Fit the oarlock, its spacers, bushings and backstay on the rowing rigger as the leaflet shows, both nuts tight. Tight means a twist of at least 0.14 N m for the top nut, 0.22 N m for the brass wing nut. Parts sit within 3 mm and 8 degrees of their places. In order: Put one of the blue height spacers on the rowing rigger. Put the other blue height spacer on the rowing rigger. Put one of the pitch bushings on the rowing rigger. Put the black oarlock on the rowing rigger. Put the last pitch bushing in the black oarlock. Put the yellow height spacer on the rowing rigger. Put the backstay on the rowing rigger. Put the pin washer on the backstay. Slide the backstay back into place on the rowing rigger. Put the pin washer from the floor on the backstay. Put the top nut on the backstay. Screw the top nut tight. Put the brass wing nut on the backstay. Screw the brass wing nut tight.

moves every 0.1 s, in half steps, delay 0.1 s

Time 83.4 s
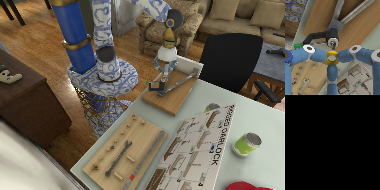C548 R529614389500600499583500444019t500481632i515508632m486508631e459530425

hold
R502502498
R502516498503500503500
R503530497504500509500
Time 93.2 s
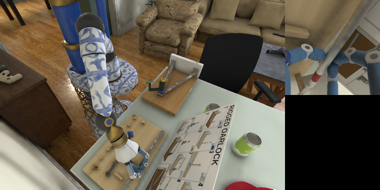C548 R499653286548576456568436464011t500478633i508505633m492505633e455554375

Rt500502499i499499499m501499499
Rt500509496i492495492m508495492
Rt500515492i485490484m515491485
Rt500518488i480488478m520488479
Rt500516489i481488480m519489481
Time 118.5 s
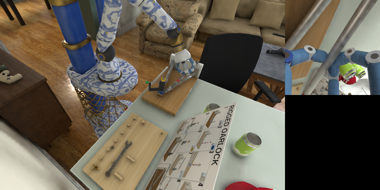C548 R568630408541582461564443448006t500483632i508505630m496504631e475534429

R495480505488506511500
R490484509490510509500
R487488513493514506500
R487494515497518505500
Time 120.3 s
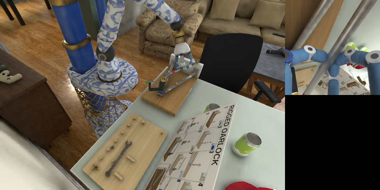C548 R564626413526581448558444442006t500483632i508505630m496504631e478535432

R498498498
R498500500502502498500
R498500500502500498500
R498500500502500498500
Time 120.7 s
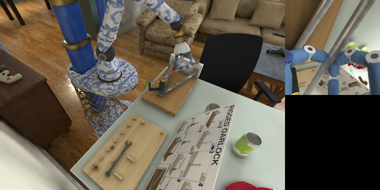C548 R563626413526581448557444440006t500483632i508505630m497504631e478535432

R500504500502500498500
R500506500502500498500
R500508498502500498500
R500508500
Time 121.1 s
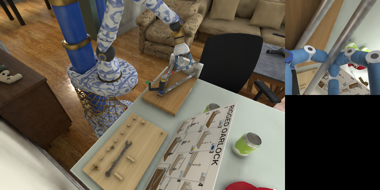C548 R563627413528581449556443440006t500483632i508505630m496504631e478535432

R500508500502500500500
R498508500
R498506500
hold
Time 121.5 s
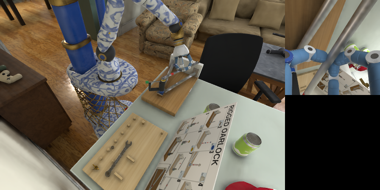C548 R563629413528582450556443439006t500483632i508505630m496505631e478535431

hold
Rt500508495i491494493m509493492
Rt500499500i499500500m501500500
Ri501500500m499500500
Rt500498500i502500500m499500500
Ri502500499m498500499
Rt500498499i502501499m498500499
R500500500t500492500i510505501m487505500
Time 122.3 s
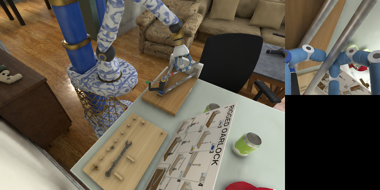C548 R563629413528582450556444439011t500480632i510507630m495507631e478535431

Rt500487502i518509502m477510501
Rt500489501i516508502m475511500
Rt500495501i509505501m487506501
Rt500501500m497501501
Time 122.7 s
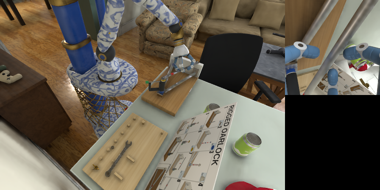C548 R563629413528582450556444439045t500468633i525514632m474515631e478535431

Rt500502500
hold
hold
R498496502
R497492505
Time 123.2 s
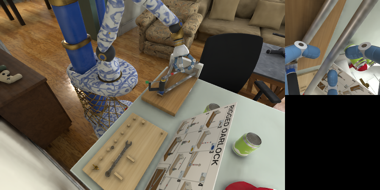C548 R563629413528582450556444439044t500470633i526515632m474515633e478535431

R495486507
R492480512
R491472516
R491466516
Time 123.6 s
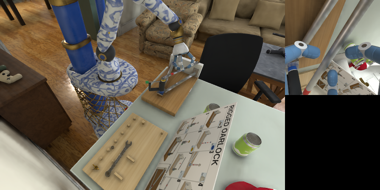C548 R562626415528582450556443439044t500470633i526515632m474515633e475534432

R491460514500500500500
R491458514
R494466512
R497484505
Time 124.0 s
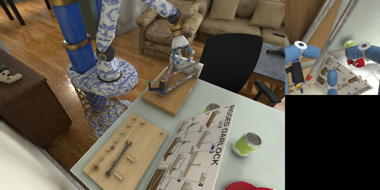C548 R560617419529582450556443439044t500470633i526515632m474515633e470532434

hold
hold
hold
R502480498506506492500t500496502i504502504m496502503
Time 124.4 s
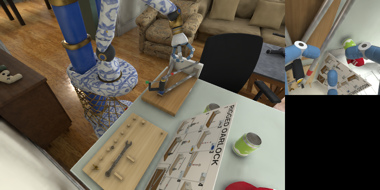C548 R560616419528582450556443439044t500470633i526515632m474515633e470532434

R503458495515512484500t500493507i509505510m491505510
R503450493520514481500t500486513i510506512m487508513
R506452490522516481500t500483511i515509510m486508510
R509456486524518480500t500485507i512507506m488507506
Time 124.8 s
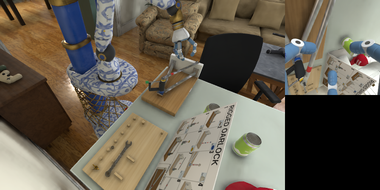C548 R561608418534584457543446428066t500460643i535521643m463521643e464531434

R509460484524518480500t500491502m493504502
R510464481524518480500
R512466479525520482500t500498499
R511472477525520482500i501500500
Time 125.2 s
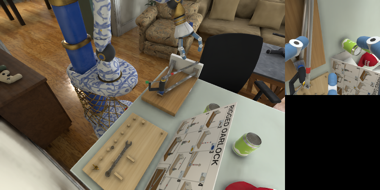C548 R563599414541585468524455414088t500448647i545526647m455526647e458530434

R513472476523520482500t500499500
R515474476523520484500
R516478472525520484500
R516480472525522484500
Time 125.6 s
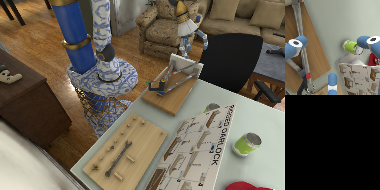C548 R567593409549584478503473404090t500447646i546526647m454526647e456530433

R516480472524522486500
R518484471524520486500
R518486471522520487500
R519486467519524492500
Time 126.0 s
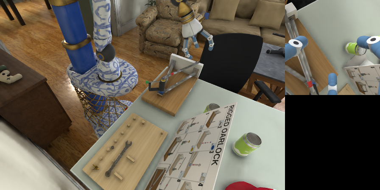C548 R570589403554583484487489401090t500447647i546526647m454526647e458530432

R523488464518530498500
R526488461516532498500
R527490459514532499500
R529494456514532499500
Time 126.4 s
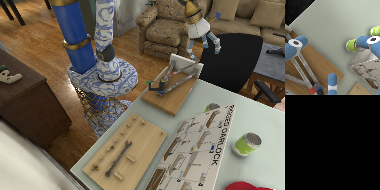C548 R575586395552584483465503406090t500447647i546526647m454526647e464531429

R530498454516532498500
R532500452516532498500
R533506449514530499500
R530518454512524499500
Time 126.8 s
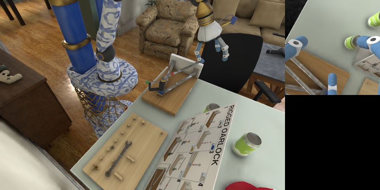C548 R583586383547586481441515421090t500447647i546526647m454526647e477535422

R523524464508516498500
R510516481504508499500
R503504495
hold
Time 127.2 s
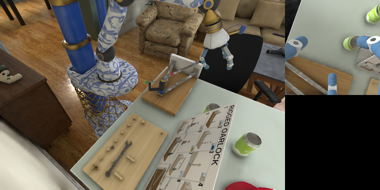C548 R586590378546587481435519426090t500447647i546526647m454526647e481537419

hold
R489482515500498500500t500497500i503502500m497502500
R477468532500496502500t500492500i507504500m493504500
R460470556500492502500t500486500i512507500m488507500
R449480573501488504500t500484500i515509500m485509500
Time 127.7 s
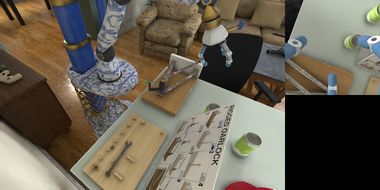C548 R582585383546587482437518425099t500442647i550529647m451529647e476535423

R443486583503486505500t500482500i516509500m484509500
R443494583503484505500t500486501i515508500m485508500
R441498583503482505500
R442500585504482507500t500494500
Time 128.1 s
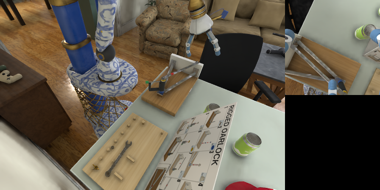C548 R570583401546588488445518418142t500422647i569540647m431540647e461530430

R442504585504480507500t500496499m499501500
R441506583503480505500t500498499
R441506583503480505500
R441510583503480505500
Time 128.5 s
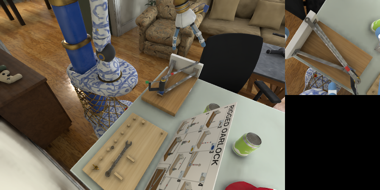C548 R557584420544590496457517411142t500417647i571541647m429541647e448529436

R443514583505482505500
R441516583505482505500
R443520581503482503500
R443524581503482503500e451508519
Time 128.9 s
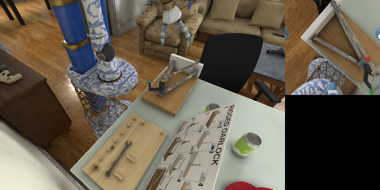C548 R546587436542591503467518407142t500418647i571541647m429541647e439530439

R446532578503484503500
R453540570505488503500
R466540549504492501500
R480536527502496502500
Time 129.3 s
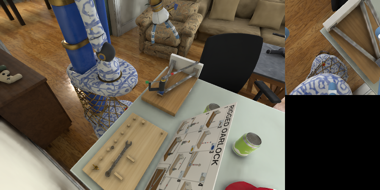C548 R534595454540591509478520404142t500418647i571541647m429541647e428532443

R491522512500498502500
hold
hold
hold
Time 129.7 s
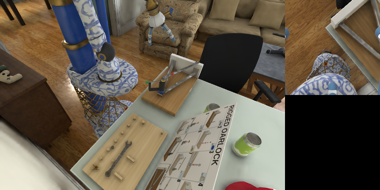C548 R531600457539591511480520404142t500418647i571541647m429541647e427532443

R501498524498494500500
R500496551494488501500
R501498574492480502500
R499502586490474502500
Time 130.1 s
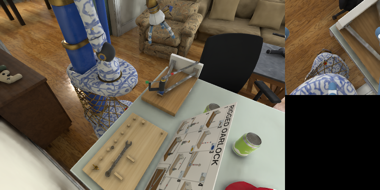C548 R531599465538592510486517402142t500418647i571541647m429541647e428532443

R500508590486470503500
R501512586486468503500
R501518578488466503500
R502522569488464503500
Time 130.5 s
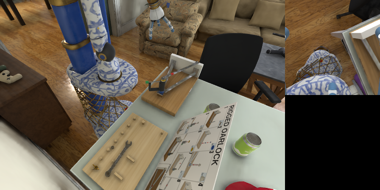C548 R531602486533594508512505401142t500418647i571541647m429541647e441530442

R504524563489464505500
R503528557489466505500
R504532552490466502500
R503534549490464502500
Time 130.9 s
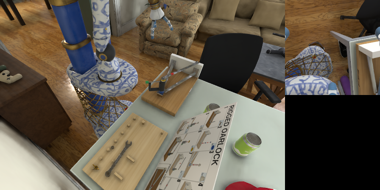C548 R532608499528596507538496407142t500418647i571541647m429541647e458530440

R504536544491464504500
R504538542491466504500
R503542538491466504500
R504546536491464504500
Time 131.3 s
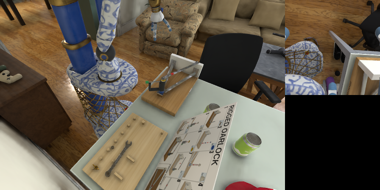C548 R533617509522597506561490422142t500418647i571541647m429541647e474533442

R503550532493464506500
R503552530493466504500
R502554528493464504500
R504558528493464506500
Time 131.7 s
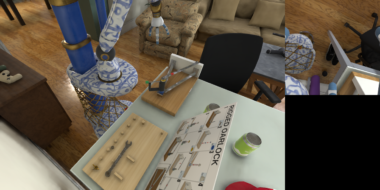C548 R533627515518598504579488439142t500418647i571541647m429541647e484538445

R505562523495464505500
R503566522495464505500
R503572520495464505500
R504578518495466505500e552548521
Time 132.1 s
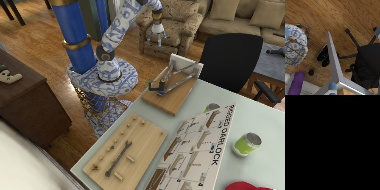C548 R534644521511599503594490467142t500418647i571541647m429541647e499548451

R504582516495466505500e552552519
R501588514497464505500e548554522
R503592512497466505500e546556522
R504592507497468505500
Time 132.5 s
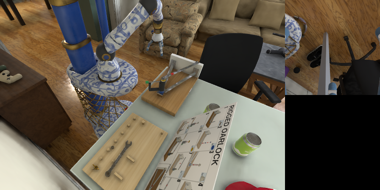C548 R535661524507600502599494491142t500418647i571541647m429541647e508557455

R501594504499472504500
R500594502501474504500
R502594500499476504500
R500594498498478502500e529564518
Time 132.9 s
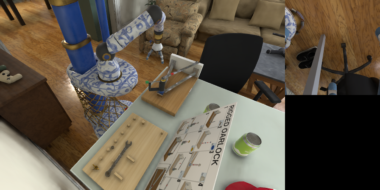C548 R535685525502600500599498515142t500418647i571541647m429541647e518575462

R500588498500482502500
R499580496500486502500
R501558496500490502500
R499534496500494500500
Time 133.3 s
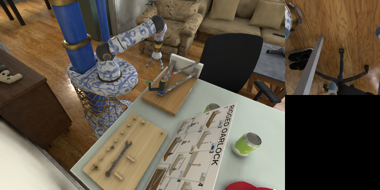C548 R535702524500600500597500526142t500418647i571541647m429541647e522585464

R500516498
R500504500
hold
hold
R500498500500536500500
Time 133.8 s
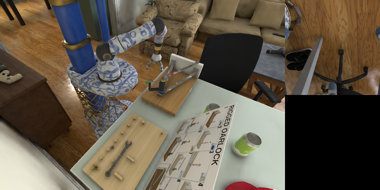C548 R536705524500600500596500527142t500418647i571541647m429541647e522588465

R500500500500572500500e492488508
R500500500500582500500
R500498500500578500500
R500498500500548500500
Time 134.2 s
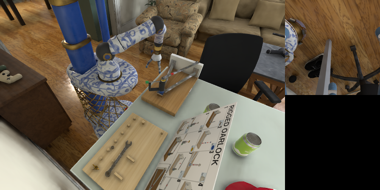C548 R536705524500600500597500477142t500418647i571541647m429541647e520585468

hold
hold
hold
R500500500500534500500
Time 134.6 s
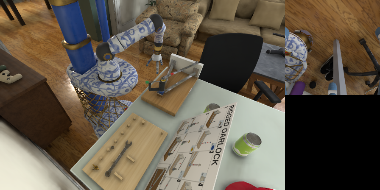C548 R536705524500600500593500464142t500418647i571541647m429541647e520585469

R500500500498568500500
R498498500498578498500e486488518
R500500498500578498500
R500500498500578500500
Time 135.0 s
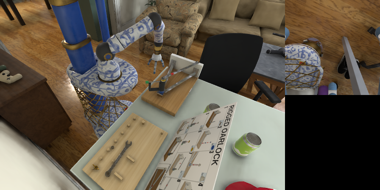C548 R535705524500600500566500425142t500418647i571541647m429541647e517582472

R500500500498580500500
R500500500498578500500
R500500500500572500500
R500498500500544498500e480490521
